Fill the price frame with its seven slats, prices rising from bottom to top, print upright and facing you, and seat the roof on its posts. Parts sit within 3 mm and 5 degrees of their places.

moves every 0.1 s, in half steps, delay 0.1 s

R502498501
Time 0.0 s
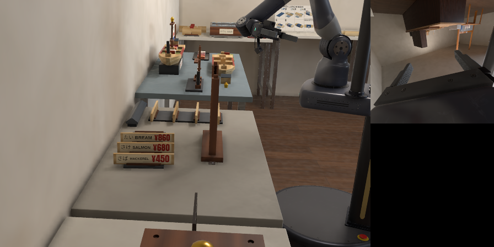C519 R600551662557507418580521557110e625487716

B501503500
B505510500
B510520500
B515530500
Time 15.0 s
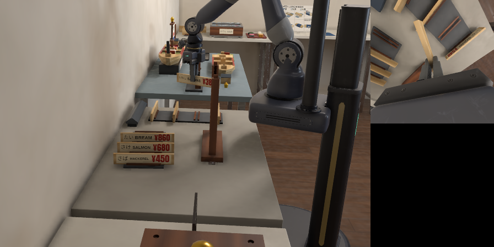C519 R512601695501600502544498590008e569484677

R497446455498438499500
R497446452498440499500
R497448452498440499500
R498448451500438497500
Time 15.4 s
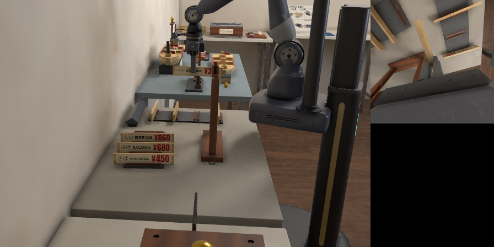C519 R512590685502600502498498600008e577481672

R501450450500440497500
R504452447500440500500
R506454444498440499500
R509456441498440499500
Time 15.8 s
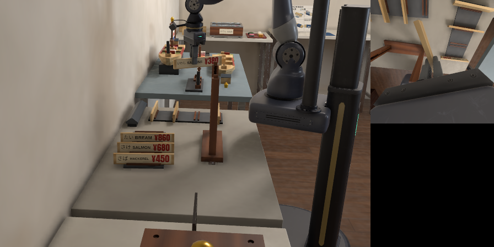C519 R512579673502600503453498588008e584479668

R513458437498438499500
R517460432500438497500
R522466429500440497500
R529472424498440499500
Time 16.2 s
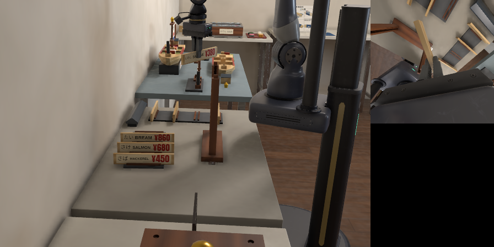C519 R516570656502600504415499553008e590478666

R539480420500440500500
R544486416500442500500
R547494419500448497500
R546500429500458497500
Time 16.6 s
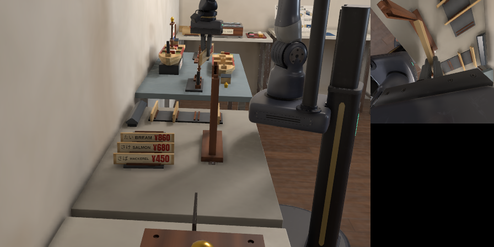C519 R524568640500600505402500517008e596477665

R539504444498476499500
R527504463
R513504482
R505502497
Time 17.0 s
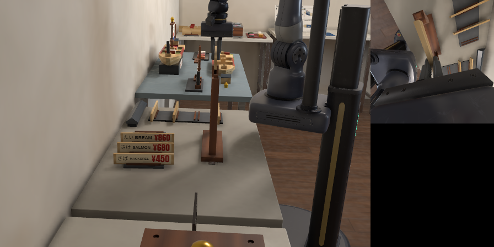C519 R530569631500600505400500507008e598477664

R502500501
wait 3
R500500503
hold
R500500503
hold
hold
R502512504
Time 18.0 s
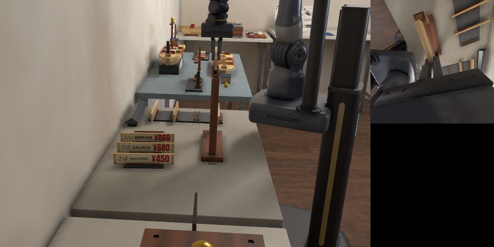C519 R530569631501600505400500507008e598477664

R502524504
R502526501
R502522501
R502518501
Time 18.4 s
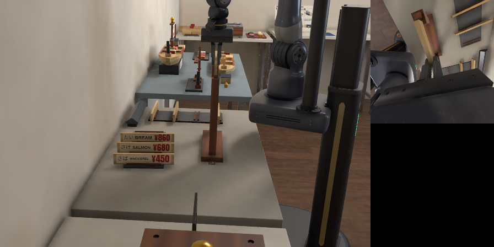C519 R530575631501600505400500507008e596477663

R500512500
R500508497
R501510498
R502524501499500502500
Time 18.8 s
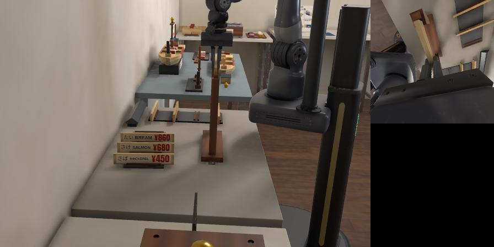C519 R530577631501600505400500507008e594477662

R500542503496500502500
R500566503494500500500
R500588503494500500500
R500602503
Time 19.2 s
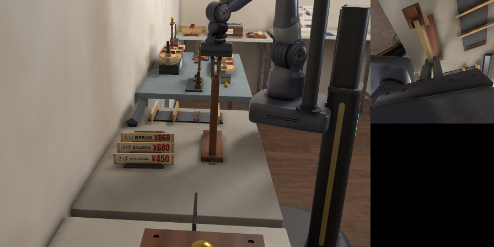C519 R530591631500600501400500507009e587478659

R500606503
R500604503
R500604503
R500604500
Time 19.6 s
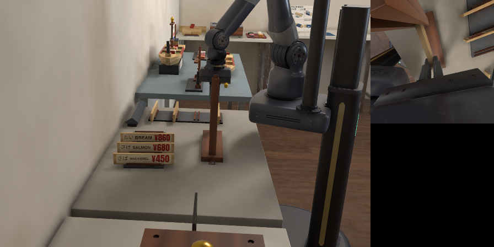C519 R530615631500600501400500506009e570485650

R500602500
R500598503
R500592503
R500574500
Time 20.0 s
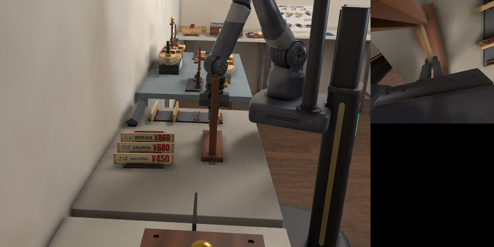C519 R530639631500600501400500506008e551498641

R500556500
R502538501
R500522503
R502508501
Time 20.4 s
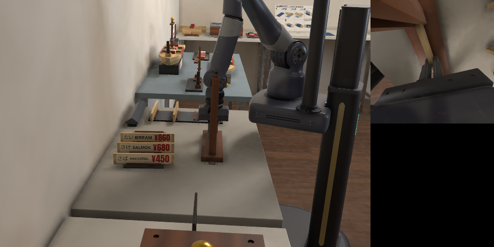C519 R530646631500600501400500506008e544505638

hold
R500500500
hold
R500500503500500500512
hold
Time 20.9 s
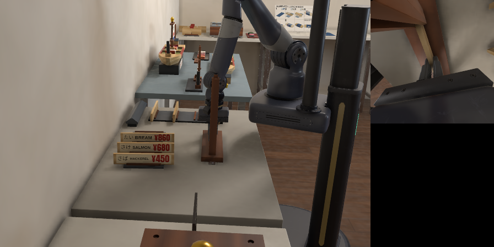C519 R530646631500600501400500506009e544505638

hold
hold
R502494501500500500514
R502472501
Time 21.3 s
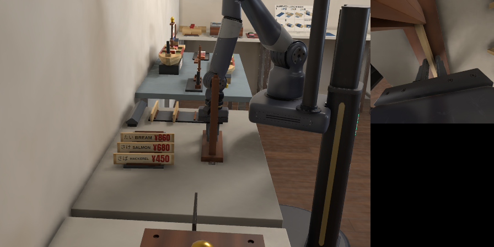C519 R530647631500600501400500506024e544505638

R497446500
R479434500499506502500
R455438500499514502500
R428454500500528500500
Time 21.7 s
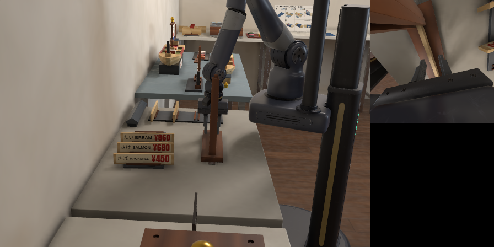C519 R525634631499600500401499511034e552497643

R411472499501542498500
R406482489500552500500
R408484475500558500500
R419486458500560500500
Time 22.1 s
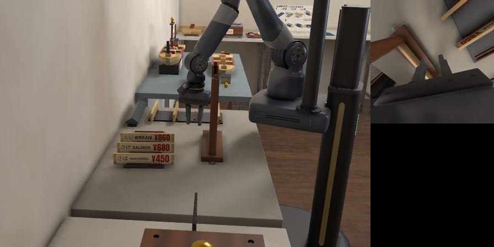C519 R507629629500600501409500542034e547500645

R429490448499560502500
R435494440499560502500
R438498437500560500500
R436500433500560500500
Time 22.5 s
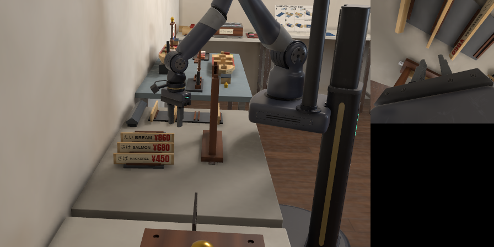C519 R489627615501600501442500581034e541508639

R433502433499560502500
R432504432499558502500
R430506431499554502500
R434510436499544502500
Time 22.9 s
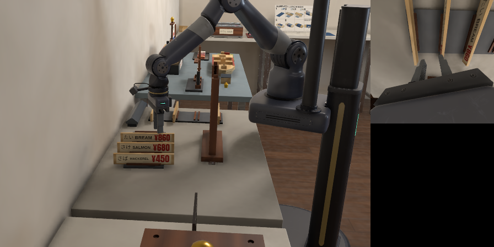C519 R476628602501600501477499597034e534521631

R441512446499534502500
R455512460499518502500
R470512474
R485506487
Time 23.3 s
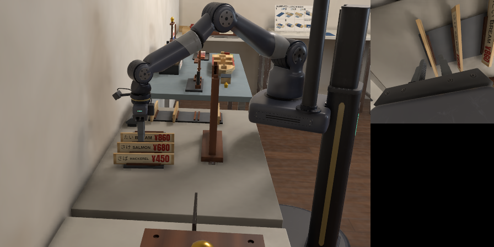C519 R464631591500600501498499600034e529535627

R495500496500500500500
hold
hold
hold
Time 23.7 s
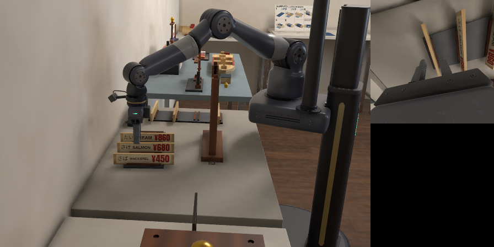C519 R462632590500600501498499600034e529536626

hold
R503498500
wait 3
R503524500
R503552500
R503568503
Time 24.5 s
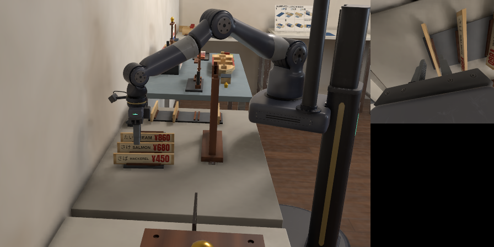C519 R463638590501600501498499600034e528540626

R503568503499500502466
R502550501
R502526501
R502508501
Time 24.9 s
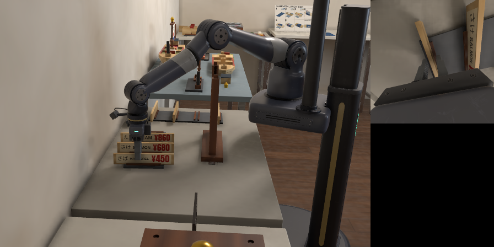C519 R463649590500600500498500600010e526546625

R502502501
hold
hold
R507472504
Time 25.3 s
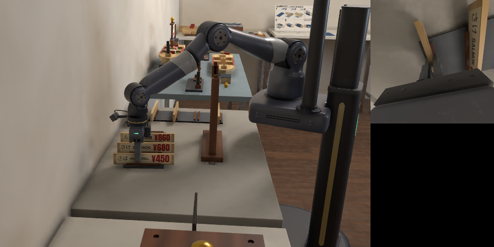C519 R463649590500600500498500600008e526547625

R516442509502498501500
R534420522502488501500
R550414531501476498500
R553414533501470498500
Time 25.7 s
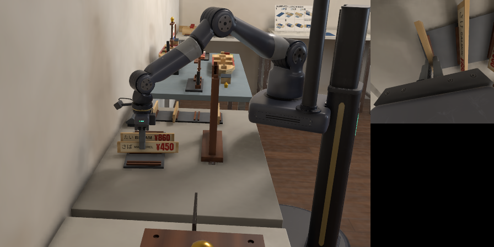C519 R469634594499600501488499599008e531529628

R553420531501466498500
R550424531501464498500
R547428528501462498500
R544432528501462498500
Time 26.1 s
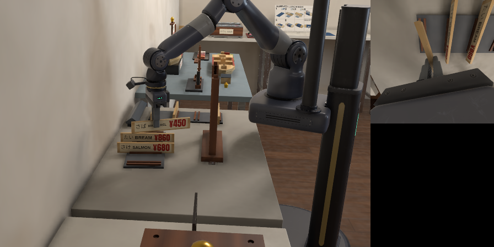C519 R480618600500600501462499593008e541511633

R543434527503462500500
R541436526503464500500
R541438526501464498500
R541440526501464498500
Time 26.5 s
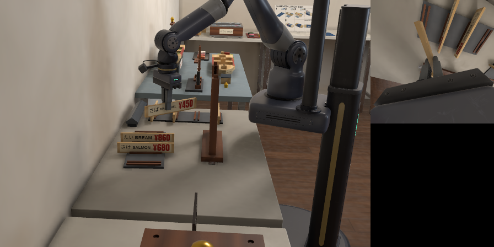C519 R489604606499600502438498578008e551499639

R541440526501464498500
R541440526501464498500
R543440527501464498500
R544440528501462498500
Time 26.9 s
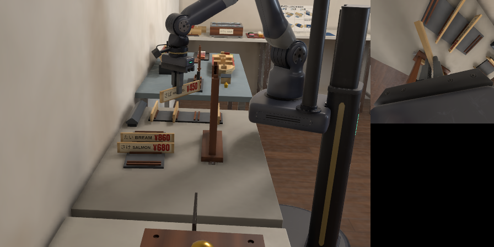C519 R498591612499600503419498558008e562490645

R546440530503462497500
R550442531503464497500
R555442535501464498500
R562444539501464498500
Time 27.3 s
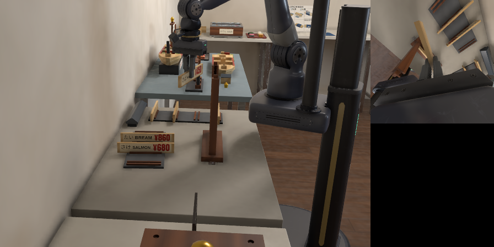C519 R509578618500600504405499532008e575482652

R569446542501464498500
R575456545501468498500
R574468546501474498500
R560484537501486498500
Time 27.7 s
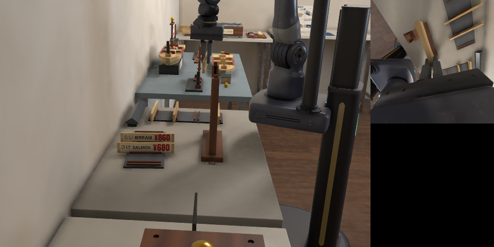C519 R525569628499600505400499509008e593477662

R543494527
R522500514
hold
R502500501
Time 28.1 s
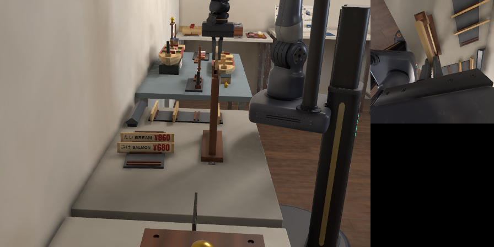C519 R530569631500600505400500507008e598477665

hold
R500500503
R500512503
R499524502500498500500
R500526500
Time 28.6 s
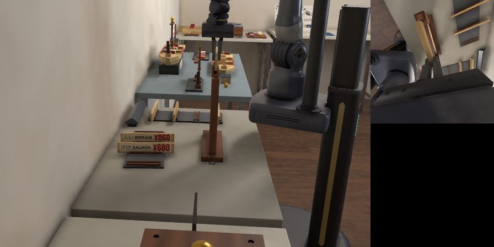C519 R530571631500600505400500506008e597477664

R502520501
R502516501
R500512500
R500508500
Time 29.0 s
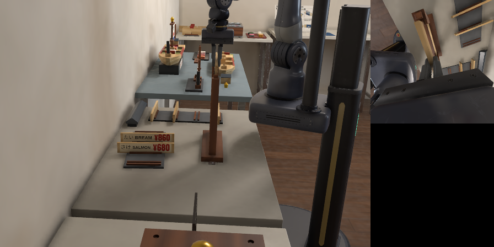C519 R530575631500600505400500506008e595477663

R500510500
R502526501497500500500
R502548501494500500500
R500574503493500499500
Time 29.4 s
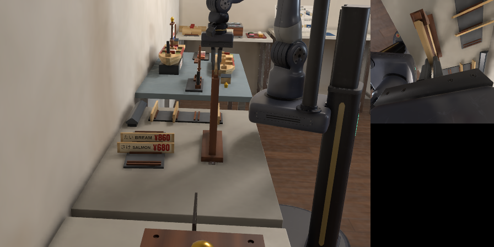C519 R530580631500600504400500506008e593477662

R500594503494500500500
R502604501
R502604501
R502604501
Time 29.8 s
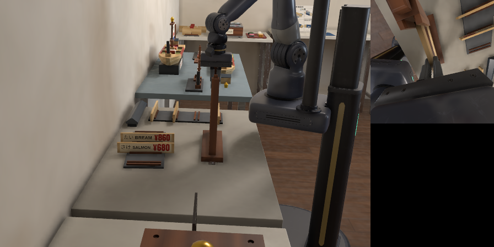C519 R530601631500600501400500506008e579481655

R502604501
R502600501
R500594503
R500576503
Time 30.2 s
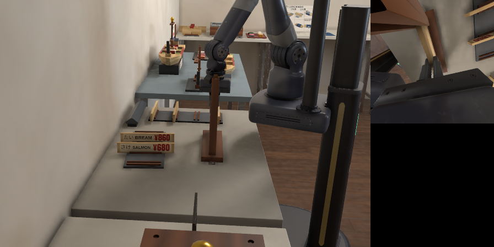C519 R530624631500600501400500506008e560491645

R502556501
R502536501
R502522501
R502510501
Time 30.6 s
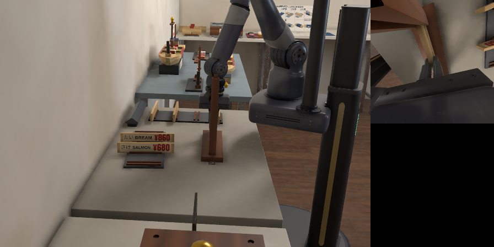C519 R530635631500600500400500506008e552497642

hold
hold
R502498501500500500512
hold
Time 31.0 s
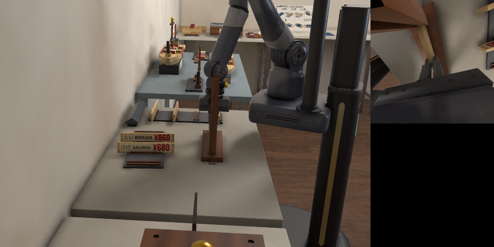C519 R530636631500600500400500506012e552497641

hold
hold
R502494501500500500514
R502470501
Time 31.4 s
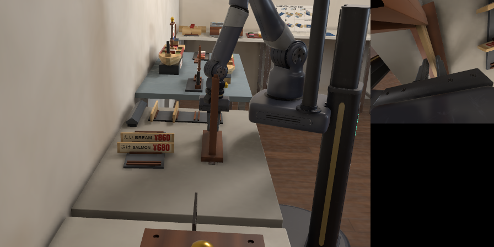C519 R530635631500600501400500506033e553497642

R504442501
R519424509
R536416516
R553416528
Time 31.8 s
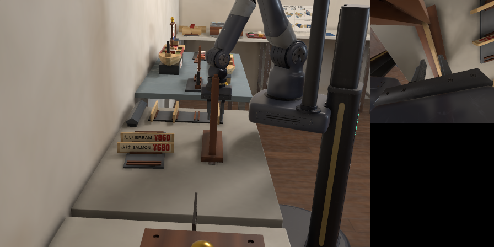C519 R536618633500600500400500506034e567486649

R562422536
R562428544
R561430551
R555432562
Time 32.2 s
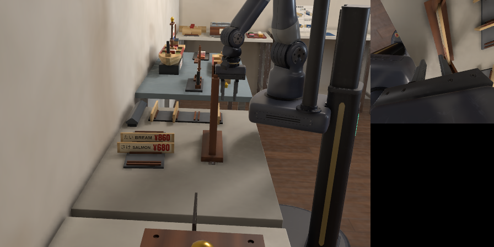C519 R548604641500600500400500506034e593477662

R547436571
R536448583
R525460596
R509482601
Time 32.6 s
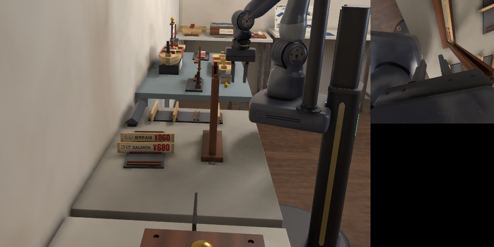C519 R556593659500600500400500506034e618478670

R495502605
R487522606
R481538603
R475550598
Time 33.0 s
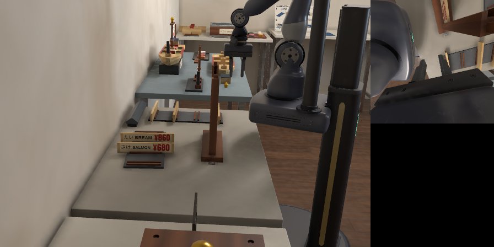C519 R554598683500600499400500506034e610477666

R472558593
R474566587
R474570581
R474576578
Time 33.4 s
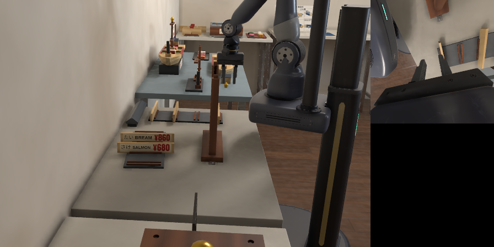C519 R548612701501600499400501506034e586479678

R475580574
R477578565
R481572558
R487560542
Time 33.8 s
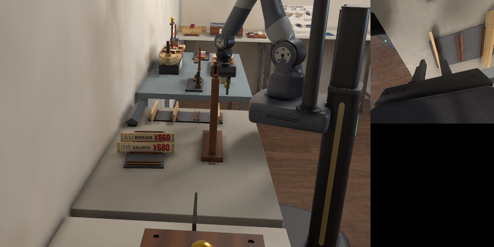C519 R544626713501600500400501506034e567489695

R493544526
R497522513
hold
hold
